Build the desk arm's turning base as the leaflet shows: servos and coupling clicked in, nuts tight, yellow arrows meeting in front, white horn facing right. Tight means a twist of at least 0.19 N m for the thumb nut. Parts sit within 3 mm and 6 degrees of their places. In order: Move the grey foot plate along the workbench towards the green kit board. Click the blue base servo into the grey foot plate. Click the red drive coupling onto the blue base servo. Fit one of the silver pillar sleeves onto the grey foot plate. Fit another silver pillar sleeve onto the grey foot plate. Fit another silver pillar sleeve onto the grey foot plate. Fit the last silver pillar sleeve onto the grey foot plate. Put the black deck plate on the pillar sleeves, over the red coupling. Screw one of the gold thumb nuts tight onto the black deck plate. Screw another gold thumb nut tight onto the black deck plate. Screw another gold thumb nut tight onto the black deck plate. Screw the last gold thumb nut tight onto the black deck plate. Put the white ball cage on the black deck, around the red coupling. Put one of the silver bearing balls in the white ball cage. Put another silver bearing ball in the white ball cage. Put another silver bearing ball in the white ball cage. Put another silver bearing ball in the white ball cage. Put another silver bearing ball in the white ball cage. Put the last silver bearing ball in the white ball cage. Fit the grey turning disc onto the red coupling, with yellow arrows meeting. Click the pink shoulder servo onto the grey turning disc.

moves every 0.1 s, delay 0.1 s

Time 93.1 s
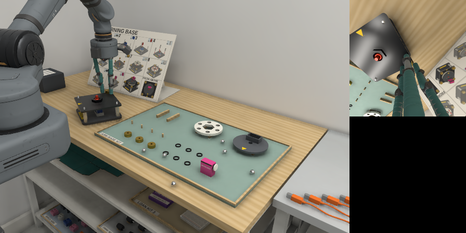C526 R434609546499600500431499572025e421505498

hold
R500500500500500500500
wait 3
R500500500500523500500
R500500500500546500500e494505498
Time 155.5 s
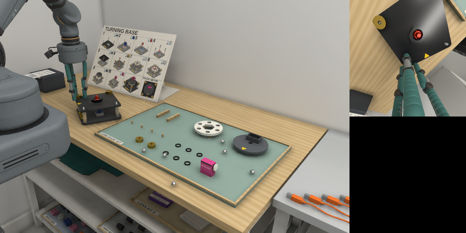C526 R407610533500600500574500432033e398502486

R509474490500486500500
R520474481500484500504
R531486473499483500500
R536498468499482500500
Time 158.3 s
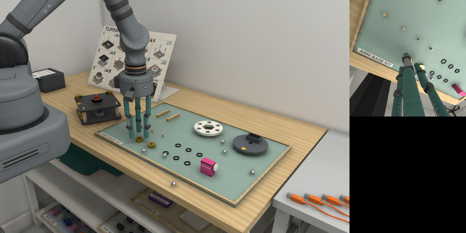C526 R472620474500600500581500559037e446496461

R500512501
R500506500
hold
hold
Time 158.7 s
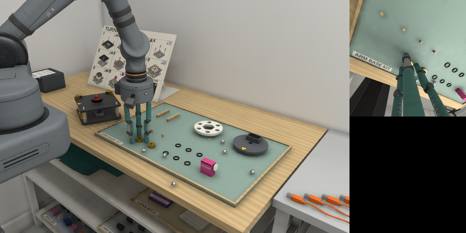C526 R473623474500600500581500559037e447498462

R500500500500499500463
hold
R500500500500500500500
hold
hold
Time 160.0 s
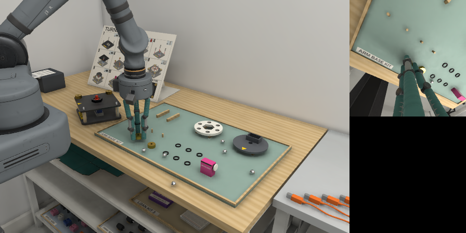C526 R470617475500600500574500567023e440493461

R461477525499483500500
R457483527499483501500
R455486527500483501500
R456486527501483501500
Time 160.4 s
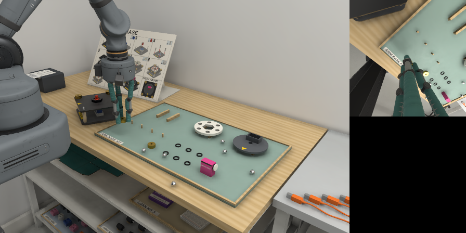C526 R454608485500600499555500584023e424487464

R455486527500483501500
R455486527500483501500
R456487528500483501500
R457490527501483501500
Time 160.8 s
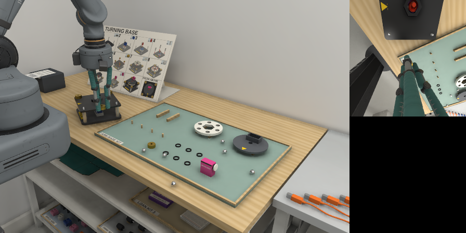C526 R434602497500600499532501595023e411485466

R463500523501483501500e479504507
R472509517501483501500e486509510
R484513510500488501500
R494513504501493500500
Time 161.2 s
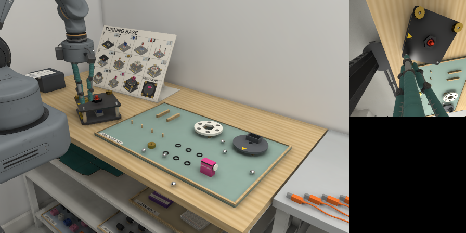C526 R420603506500600499507501600023e404487470

R500508501501496500500
hold
hold
R500500500
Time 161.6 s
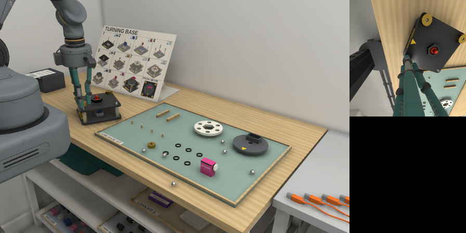C526 R420606506500600500502500600023e404488471

hold
R500502500
R500504500
R500505500
R500504500
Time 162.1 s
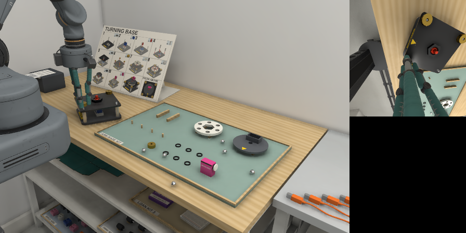C526 R420607506500600500502500600023e405489472

R500505500
R499506500
R499504500
R500501500
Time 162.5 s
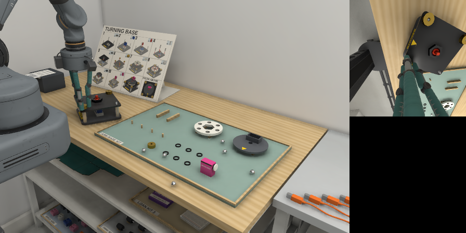C526 R420609506500600500502500600023e405490473

hold
hold
R500501500500522501505
R500501500500543501500
R500501500500552500500
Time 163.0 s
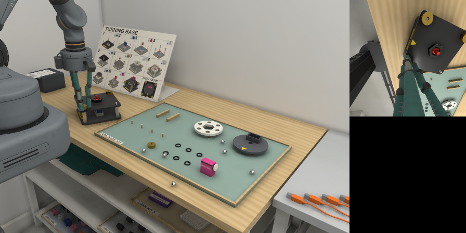C526 R420609506499600500523500597024e405490472

R500501500500553500500
R500501500500553501500
R500501500500552501500
R500501500500552500500e497506497
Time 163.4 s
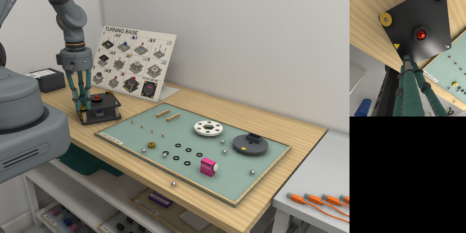C526 R419609506499600500585501553024e405491472

R500501500500552500500
R500501500500552500500
R500501500500552501500
R500501500500553501500
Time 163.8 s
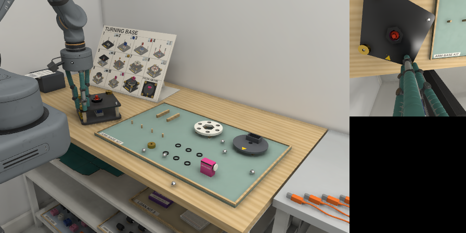C526 R419609506499600500598500479024e404492471

R500501500500552500500
R500501500500552500500
R500501500500552500500
R500501500500552500500e497504496
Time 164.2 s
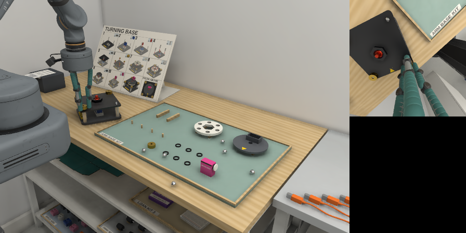C526 R419609506499600500554500416024e403493470

R500501500500552500500
R500501500500552500500e500500500
R500501500500552500500
R500500500500552500500
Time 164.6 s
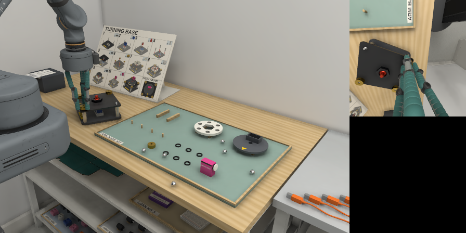C526 R419609506499600500480500402024e403493470

R500500500500552500500
R500500500500552501500
R500500500500552501500e502498501
R500500500500552500500
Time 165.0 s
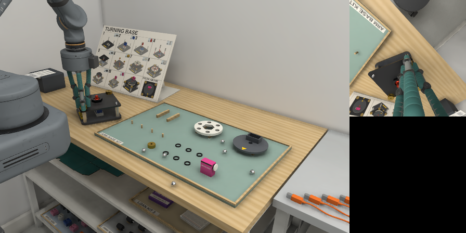C526 R419609506499600500417499444024e403493470

R500500500500552500500
R500500500500552500500
R500500500500544500510
R500500500500508500509
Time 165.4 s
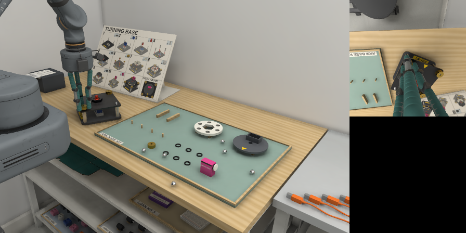C526 R419609506499600500401499517024e403493469

R500500500500468500500
R500500500500448500500
R500501500500444500500
R500500500500444500500e501500501
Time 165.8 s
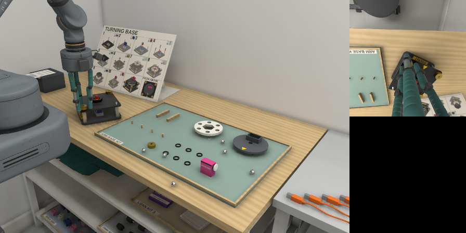C526 R419609506499600500404499472033e403492470

R500500500500445500500
R500499500500445500500
R500500500500444500500
R500501500500445500500
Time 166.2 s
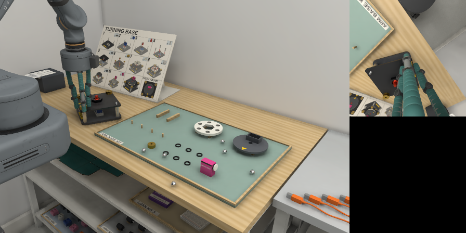C526 R419609506499600500456500410033e404492471

R500500500500445500500
R500499500500445500500
R500500501500444500500e501500502
R500501500500444500500
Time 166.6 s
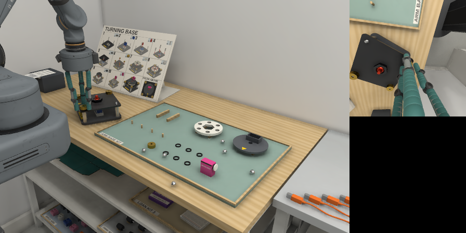C526 R419609506500600500536500407033e405491472

R500500500500444500500
R500500500500445500500
R500500500500445500500
R500500500500445500500e502499502
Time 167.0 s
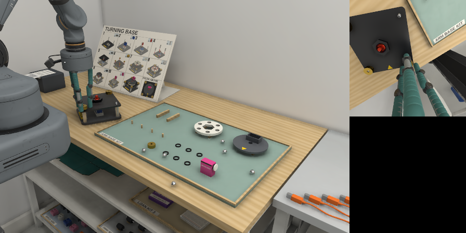C526 R419609506500600500593500464033e406490473

R500500500500445500500
R499500500500445500500
R500500500500445500500
R501500500500444500500
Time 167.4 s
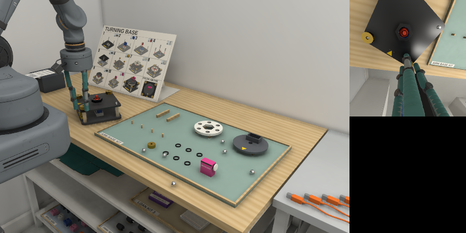C526 R419609506499600500590500544033e407489474

R500500500500444500500e502499501
R500500500500445500500
R499500500500445500500
R500500500500445500500
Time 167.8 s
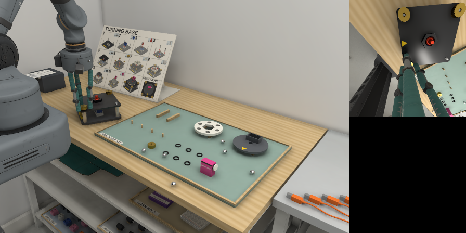C526 R419609506499600500528500596033e408488475

R501500500500445500500
R500500500500445500500
R500500500500448500486
R500500500500466500500e499500500
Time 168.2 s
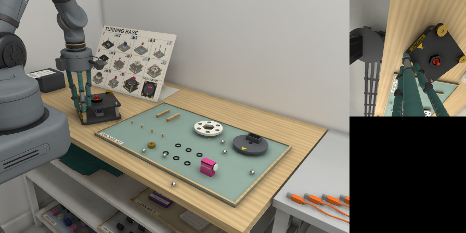C526 R419609506499600500449500586033e410487476

R500500500500485500500
hold
hold
R499500500500523500500
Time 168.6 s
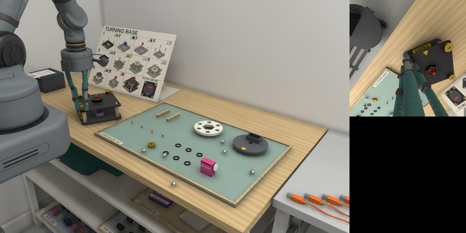C526 R420609506499600500431500572024e409487476

R499500500500546500500
R499500500500555500500
R499500500500555500500
R499500500500556500500
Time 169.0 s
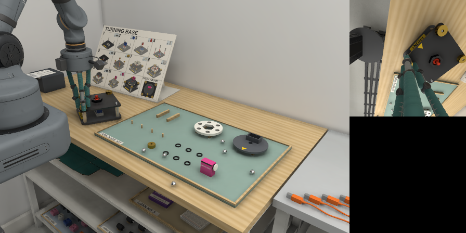C526 R420609506499600500487500599024e408487475

R499500500500556501500
R500500500500556501500
R500500500500555500500
R499500500500555500500e495504496
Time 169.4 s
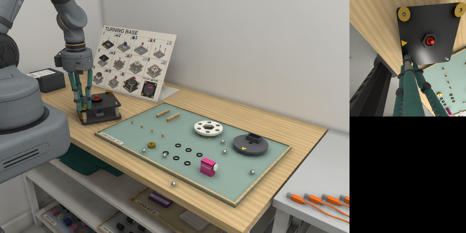C526 R420609506499600500564500577024e407488474

R499500500500555501500
R499500500500555501500
R500500500500555501500
R500500500500556501500
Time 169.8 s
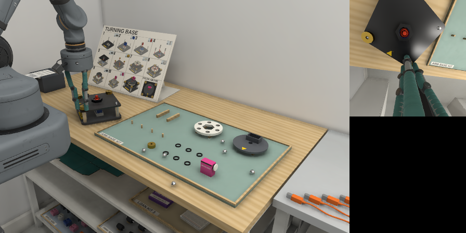C526 R420609506499600500600501506024e406490473

R500500500500556500500
R499500500500555500500
R499500500500555500500e496503496
R500500500500555500500
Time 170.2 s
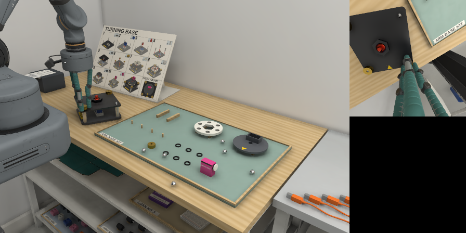C526 R420609506499600500572500430024e405491472

R500500500500555500500
R500499500500555501500
R500499500500555501500
R500499500500555500500
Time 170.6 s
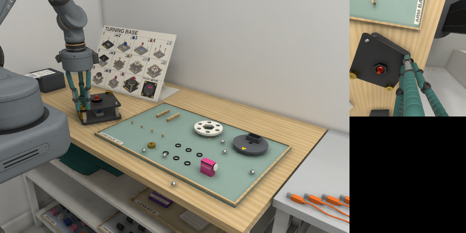C526 R420609506499600500498500400024e404492472

R499499500500555500500
R500499500500555500500e497504496
R500499500500555500500
R500499500500555500500
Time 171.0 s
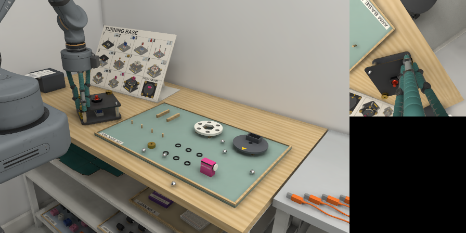C526 R419609506499600500426499433024e403493470

R500499500500555500500
R500499500500555500500
R500499500500548500510
R500499500500509500509
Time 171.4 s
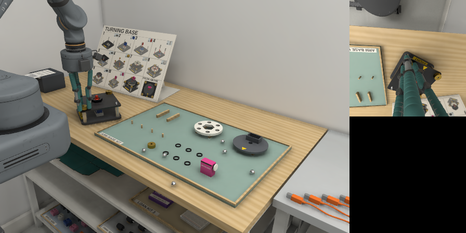C526 R419609506499600500400499508024e403493470

R500500500500468500500
R500501500500448500500e501500501
R500500500500444500500
R499500499500444500500
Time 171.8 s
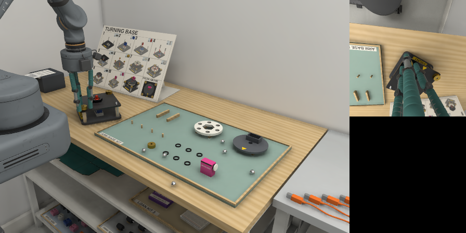C526 R420609506499600500406499465033e403493470

R500500500500445500500
R500500500500445500500
R500500500500444500500
R500500500500444500500e500501500
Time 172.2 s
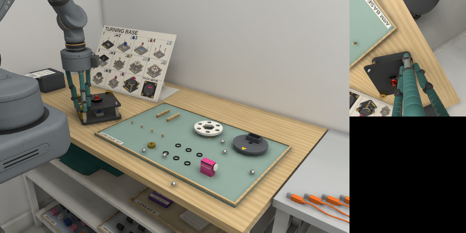C526 R419609506499600500463500407033e404491471

R500500500500445500500
R500500500500445500500
R500500500500445500500
R500500500500445500500
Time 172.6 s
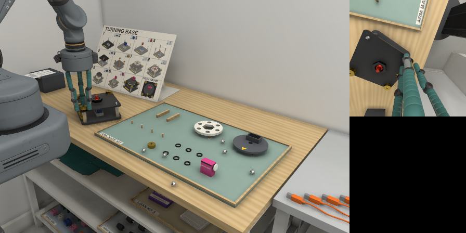C526 R419609506499600500543500410033e404491472

R500500500500444500500
R500500500500445500500
R500500500500445500500
R500500500500445500500
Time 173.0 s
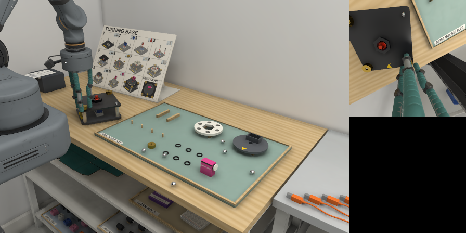C526 R419609506499600500596500471033e406490473

R500500500500445500500e502499502
R500500500500444500500
R500500500500444500500
R500500500500445500500
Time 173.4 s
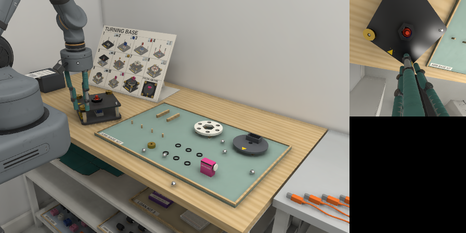C526 R419609506499600500586500551033e407489474

R500500500500445500500
R500500500500445500500e501500501
R500500500500445500500
R499500500500445500500
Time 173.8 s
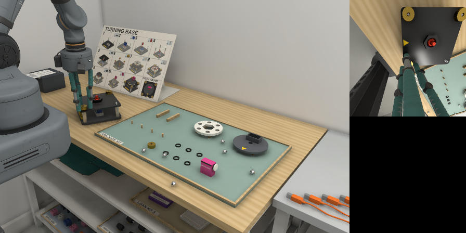C526 R419609506499600500521500598033e408488475

R501500500500444500500
R501500500500444500500
R500500500500448500486
R499500500500466500500
